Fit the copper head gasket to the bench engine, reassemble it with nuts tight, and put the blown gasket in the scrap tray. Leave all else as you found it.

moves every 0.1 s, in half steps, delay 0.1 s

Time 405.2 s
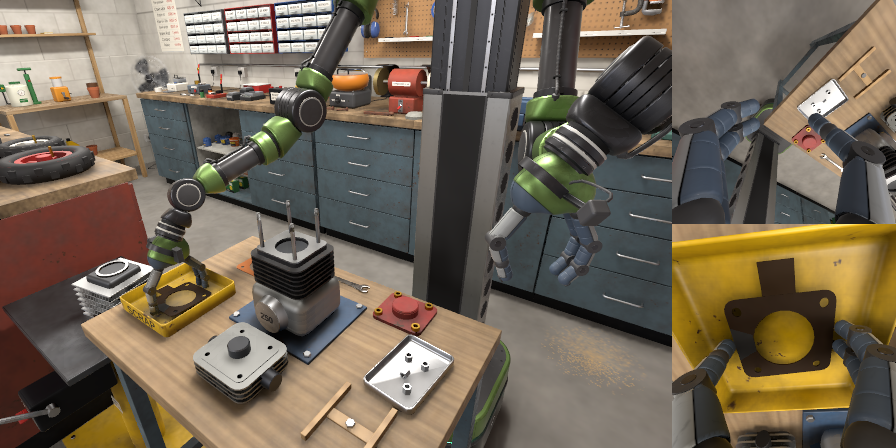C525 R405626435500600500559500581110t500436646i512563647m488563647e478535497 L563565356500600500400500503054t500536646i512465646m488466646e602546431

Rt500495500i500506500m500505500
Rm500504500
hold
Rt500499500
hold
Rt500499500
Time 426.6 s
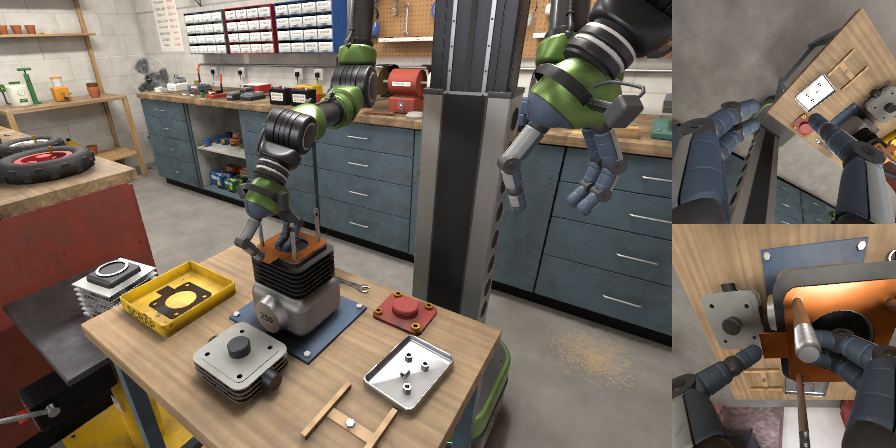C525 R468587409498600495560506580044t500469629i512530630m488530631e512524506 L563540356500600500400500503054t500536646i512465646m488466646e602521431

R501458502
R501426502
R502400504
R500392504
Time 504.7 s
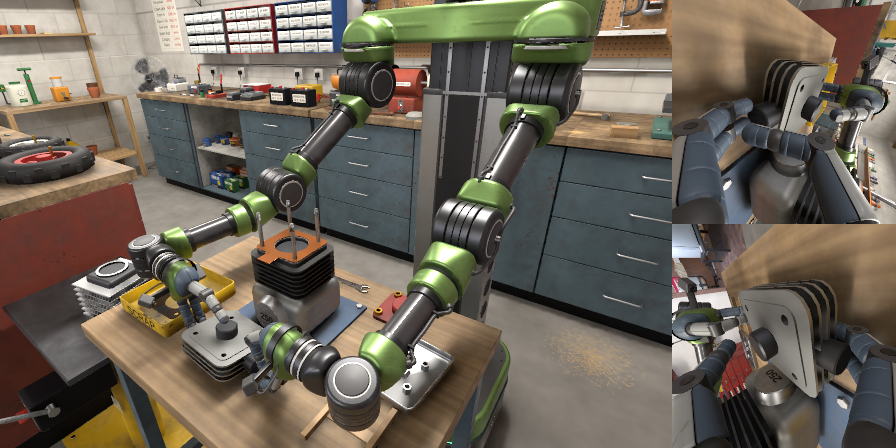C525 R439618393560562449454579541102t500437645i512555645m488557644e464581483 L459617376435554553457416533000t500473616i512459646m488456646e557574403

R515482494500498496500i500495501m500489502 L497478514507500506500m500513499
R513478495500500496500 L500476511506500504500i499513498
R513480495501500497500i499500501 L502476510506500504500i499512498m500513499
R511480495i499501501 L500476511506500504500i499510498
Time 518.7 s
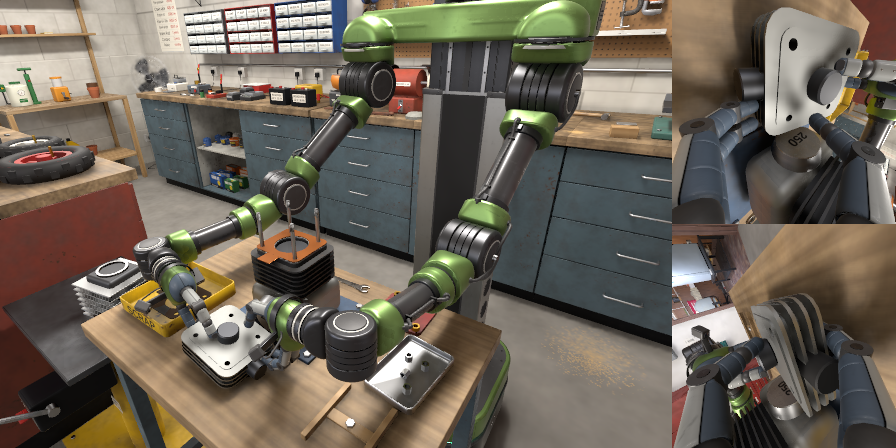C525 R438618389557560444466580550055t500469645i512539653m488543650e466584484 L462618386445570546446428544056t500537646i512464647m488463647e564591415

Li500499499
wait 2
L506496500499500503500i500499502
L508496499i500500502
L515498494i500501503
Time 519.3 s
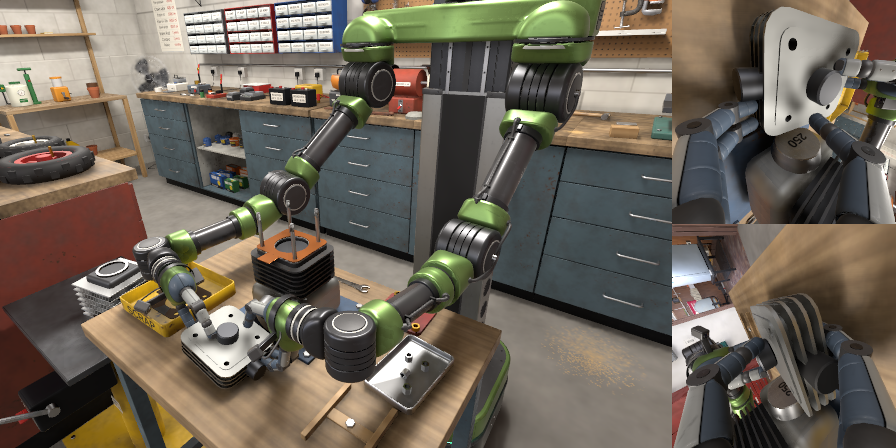C525 R437618389557560444466580550054t500469645i512538653m488543650e466584484 L462618386444570546446428544056t500537646i512463646m488463647e563590415

L521500487
L524502479i500500501
L521504474i500498499
R509496505497498503500 L513506469i500494497
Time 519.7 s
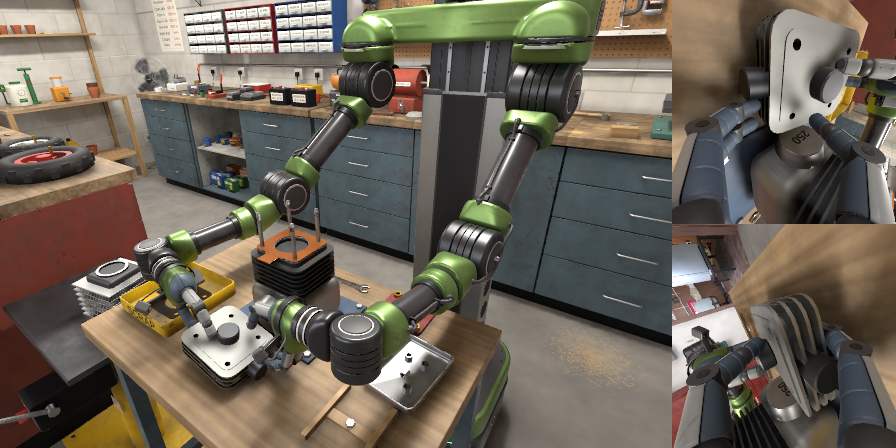C525 R438618389557560444466580550054t500470645i512538653m488542650e466584484 L465618384444569546446428544055t500537646i512466649m488463647e565591415

R509496507494498507500 L504508468
R509498507491496510500 L494508470i500494497
R508496508489498511500t500489501i500495500 L490506476i500500499
R508494508489498511500t500483502i500494501m500494501 L490504482i500503501
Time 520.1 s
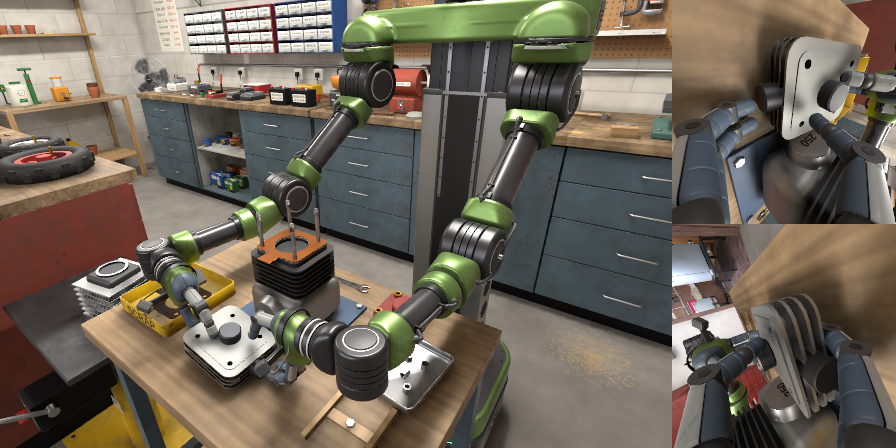C525 R438619390556559443464580548052t500471644i512538653m488542650e467586485 L465620379444569546447428544058t500537646i512461646m488463647e564588411

R508494508489498511500t500478501i500493501 L494502490
R508494508489498511500t500482500 L496500495
R507494506491500510500t500497500i500492500
R506494504492500508500t500510500
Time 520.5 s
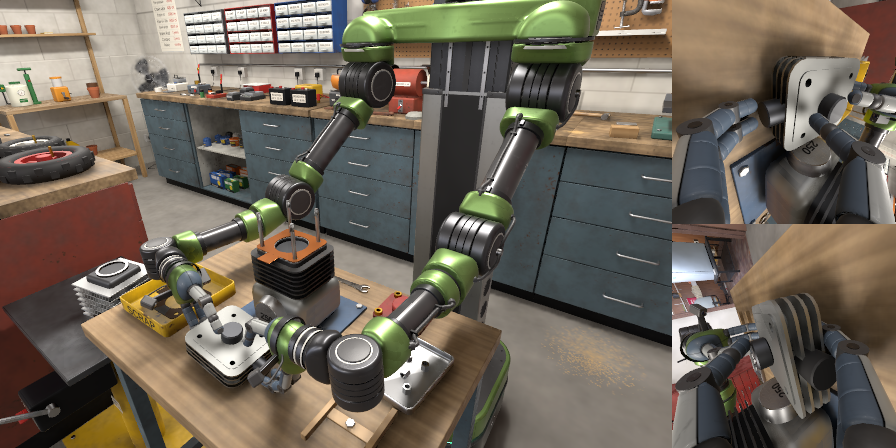C525 R439619391554559439460581543072t500450646i512538654m488540651e469588487 L464621376444569545447428544056t500537646i512463646m488463647e561583408

hold
hold
Rt500514499m500496500
Rt500520497m500495501
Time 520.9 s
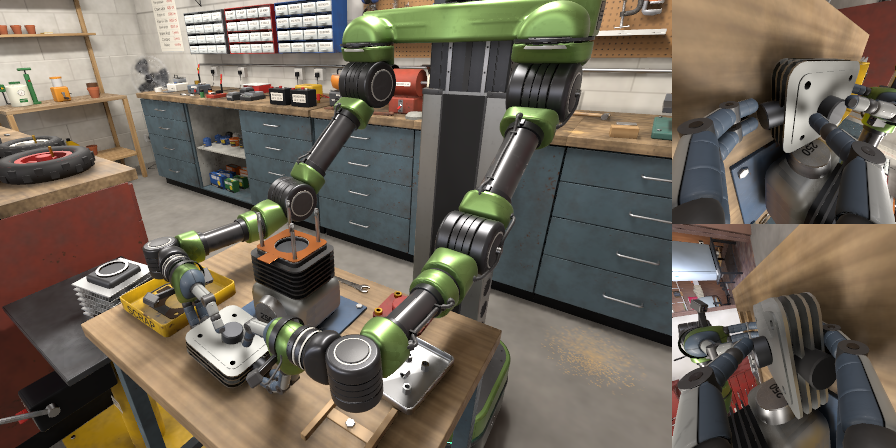C525 R439619391552558437458581540065t500457646i512539654m488539651e470590487 L463621376444569545447428544056t500537646i512464646m488463647e561582408

Rt500524496m500494501
Rt500490501i500499500m500499500
Rt500476499i500499500
R503498503t500475499
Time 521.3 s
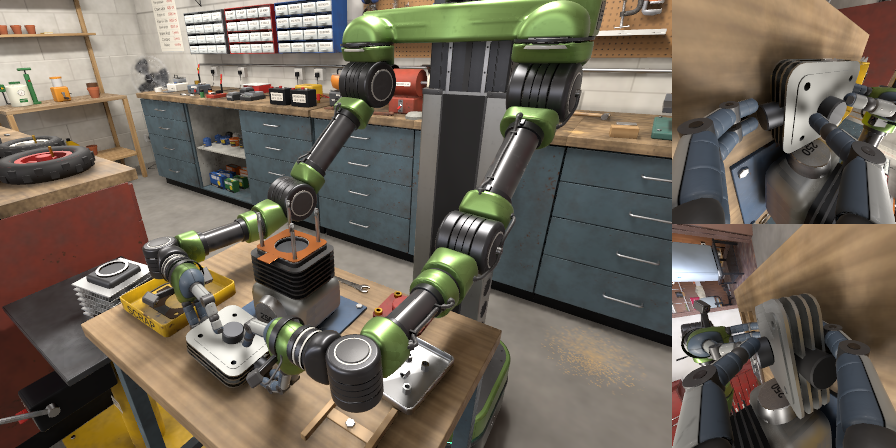C525 R439618391552557437459582540060t500464646i512540654m488541652e470590487 L463621376444569545447428544056t500537646i512464646m488463647e561582408

Rt500477496
Rt500496500
Rt500506501i500496500
hold
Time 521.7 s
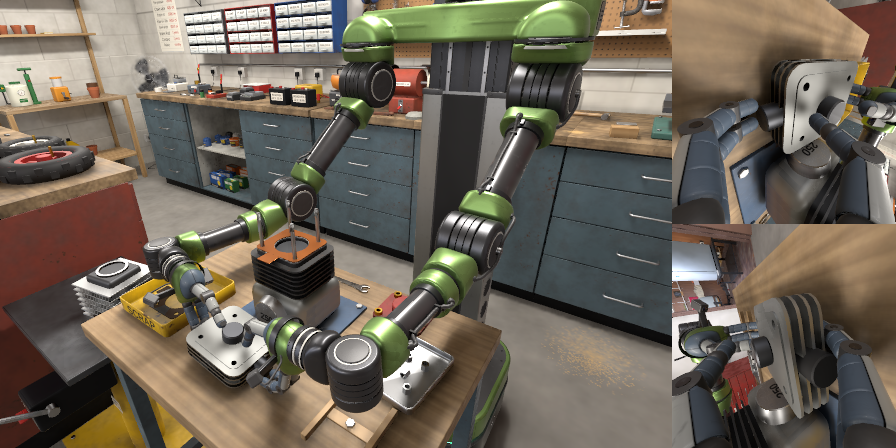C525 R439619391552558437458581540088t500436644i512542654m488541651e470590487 L463621376444569545447428544056t500537646i512464646m488463647e561583408

hold
hold
hold
L505484502
L508472503
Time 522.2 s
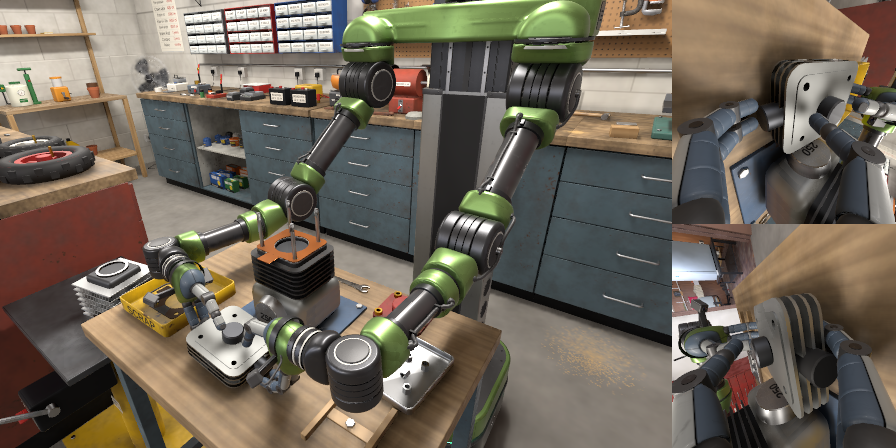C525 R439619391552558437458581540080t500445645i512542654m488541651e470590487 L463621376444569545447428544056t500537646i512464646m488463647e561583408

L507460506
L504456509
L497460514
L490470517
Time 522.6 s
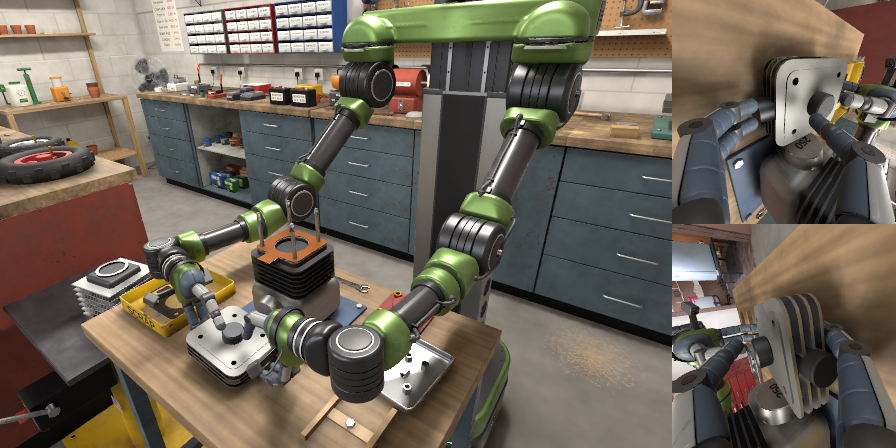C525 R439619391552558437458581540080t500445645i512542654m488541651e470590487 L464616377444569545447428544056t500537646i512464646m488463647e562584409

L485482517
L485494517
L492502512
L497508508
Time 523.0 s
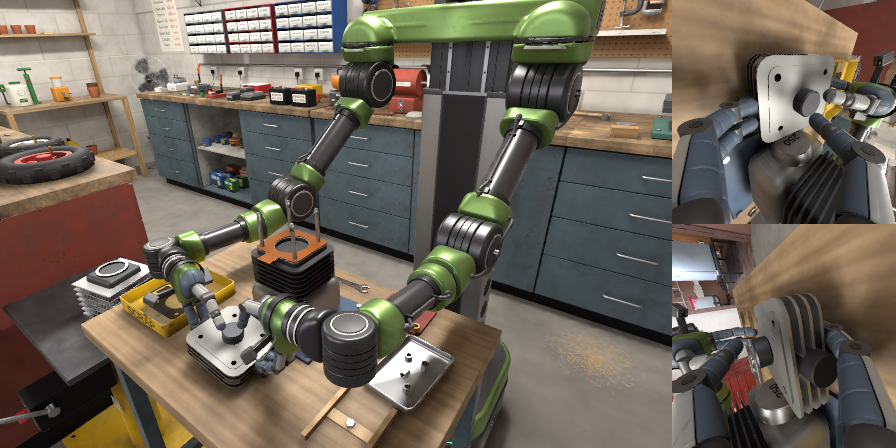C525 R439619391552558437458581540080t500445645i512542654m488541651e470590487 L461613379444569545447428544056t500537646i512464646m488463647e561585410

R503496503 L502508504500498500500
R504496505 L504506505
R508496508 L508504508
R508494510 L509502511m500499500
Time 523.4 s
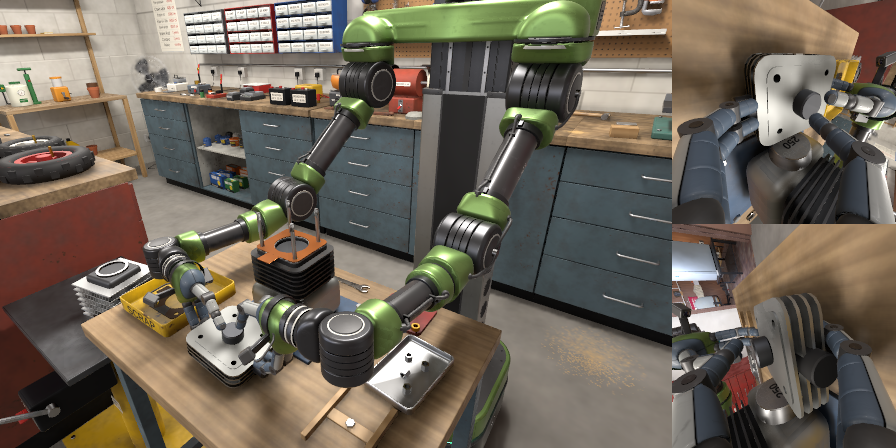C525 R439619391552558437458581540080t500445645i512542654m488541651e470590488 L461614380444569545446428544055t500537646i512464646m488465647e561585411

R512494512 L512500512m500498500
R512496512 L512500514i500498501m500496500
R512496512 L512500514i500497501m500496500
R511496511 L509498511i500495502m500499500
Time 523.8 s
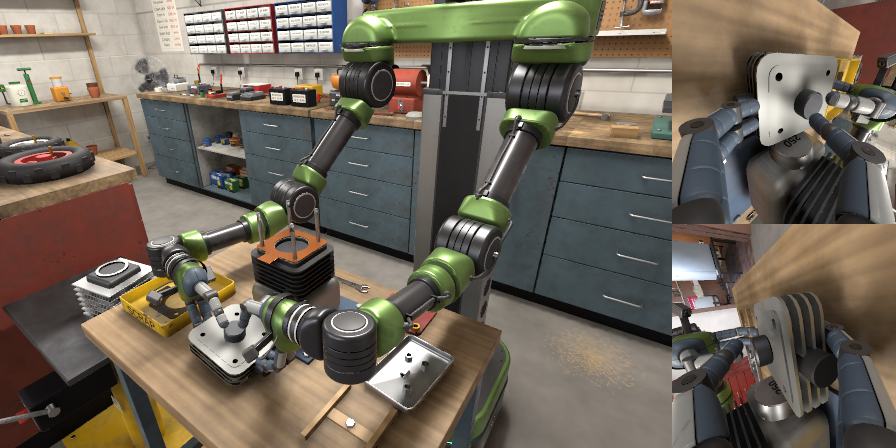C525 R440619392552558437457581540080t500445645i512542654m488542651e471592489 L462614381444570545446428544055t500537646i512466646m488464647e562587412

L508494508i500492502m500501500
R507496506 L507492501i500491501m500502500
R504492505 L510490494i500490500
R503492503 L515492485i500490500
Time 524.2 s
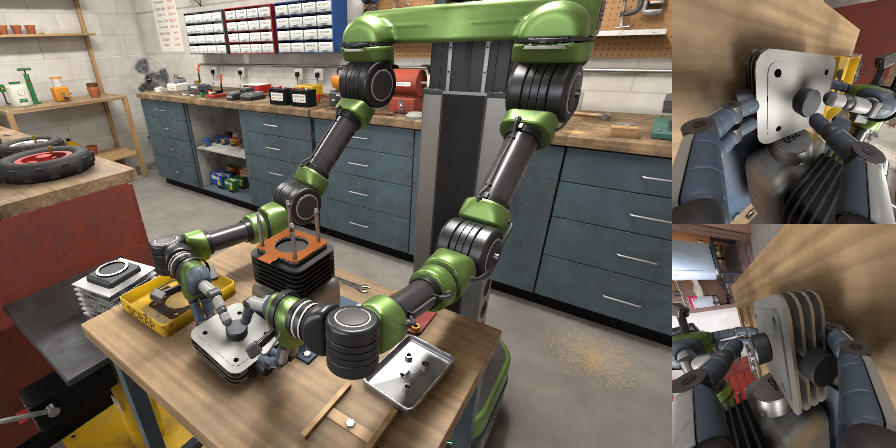C525 R441619394552558437457581540080t500445645i512542654m488542651e472593490 L463614382444570544446428544056t500537646i512464647m488463647e563589413

L519498479i500493499
L520510476i500499499
L516520482i500506498
L512526488i500507499
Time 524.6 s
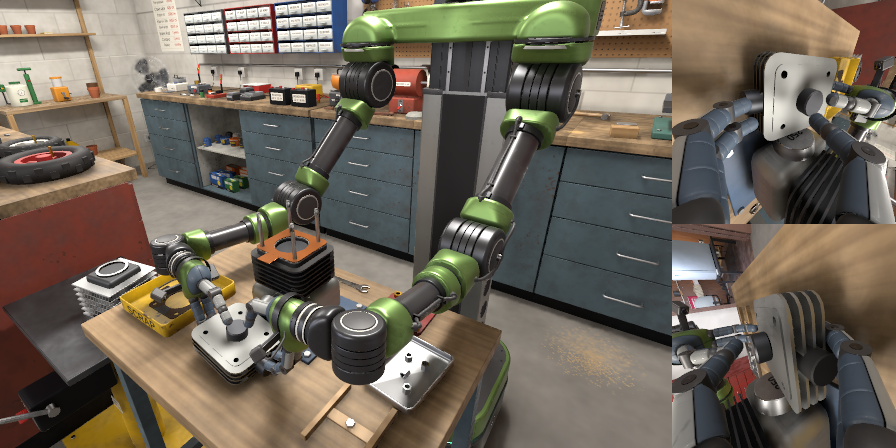C525 R442618394552558437458581540080t500445645i512542654m488542651e473594490 L465614379444569545446428544060t500537646i512457647m488464647e564588411

L508520494i500505500
hold
Li500501501
hold
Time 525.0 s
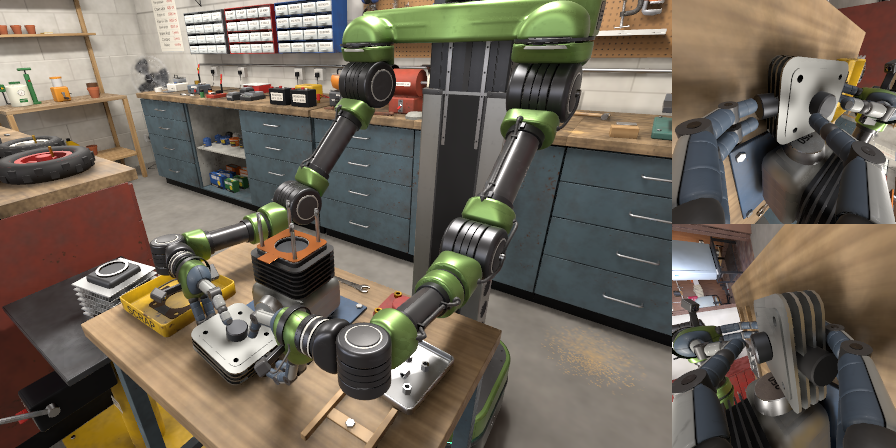C525 R442618394552558437458581540080t500445645i512543654m488542651e473594490 L466617377444569545446428544056t500537646i512463646m488464647e564587410

hold
R504494505504500500500
R507494506506500498500
R508492508509500496500
R508492510509500496500
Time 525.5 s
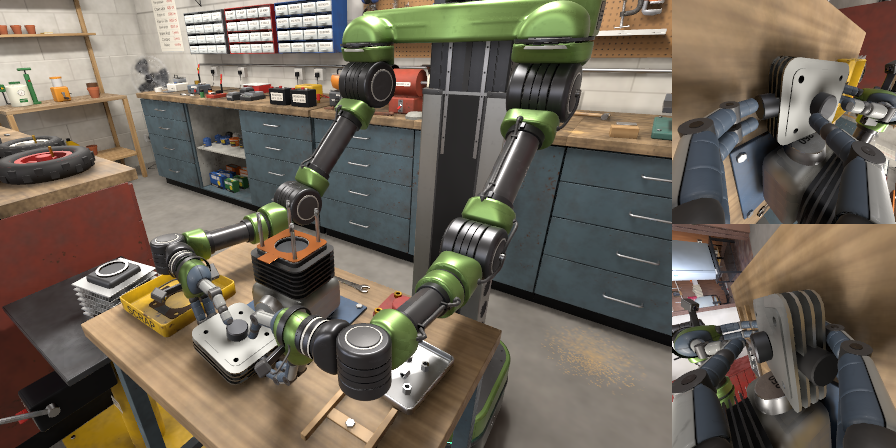C525 R442618394553558438459581541081t500445645i512543654m488542651e473594490 L466617377444569545446428544056t500537646i512464647m488464647e564587410

R508492510509500496500
R510492509507500495500
R509492507508500494500
R510494509
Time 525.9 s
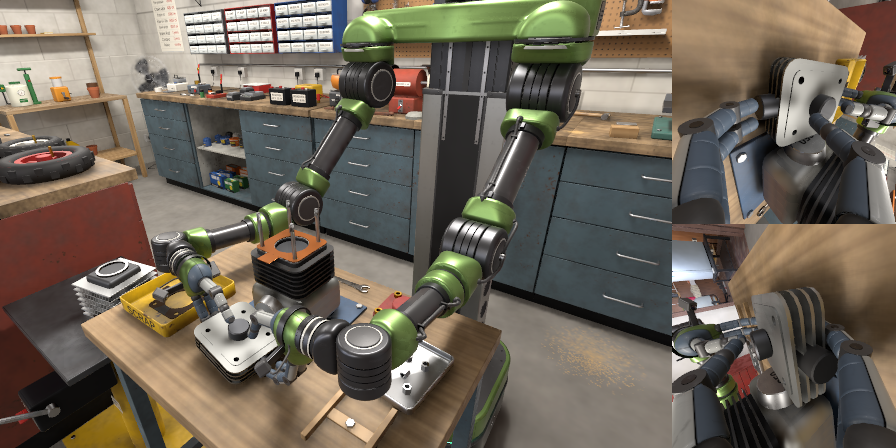C525 R443618395554559440461581544081t500445645i512543654m488543651e473595491 L466617377444569545446428544056t500537646i512464647m488464647e564587410

R511494511507500497500
R512494512t500502500
R514494512
R514496512
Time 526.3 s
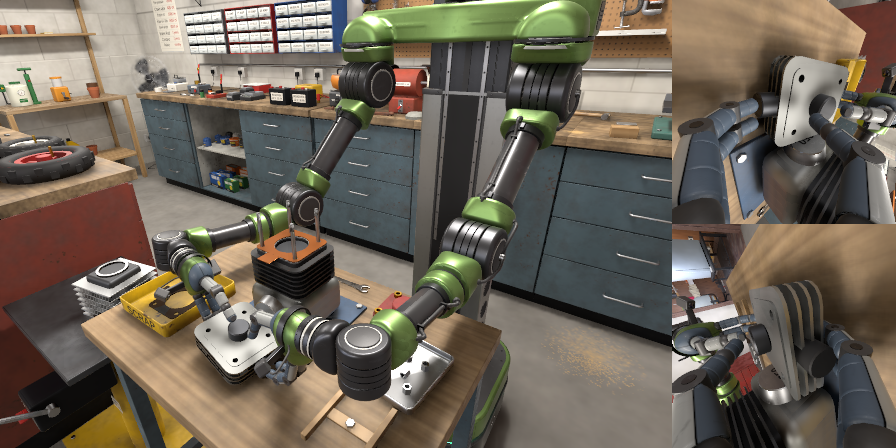C525 R444618397556560442462580547080t500446645i512543654m488543651e474595491 L466617377444569545446428544056t500537646i512464647m488464647e564587410

R513496510
Rm500497500
hold
hold
